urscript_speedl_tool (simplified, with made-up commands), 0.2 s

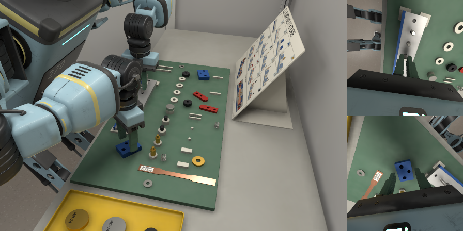R -110 518 565, 0 100 0, -60 0 80, 51. L -96 508 834, 0 100 -1, 98 0 -21, 9. Base. Camera 1385, 2 61 80, 100 -3 0

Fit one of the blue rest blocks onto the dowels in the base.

right: speedl(in_tool([0.002, -0.001, 0.062, -0.03, -0.05, 0.00]), a=5)
right: rq_move(136)
left: speedl(in_tool([0.000, 0.001, 0.036, 0.00, 0.00, 0.00]), a=5)
left: rq_move(254)
set_base([0.000, 0.000, 0.00])
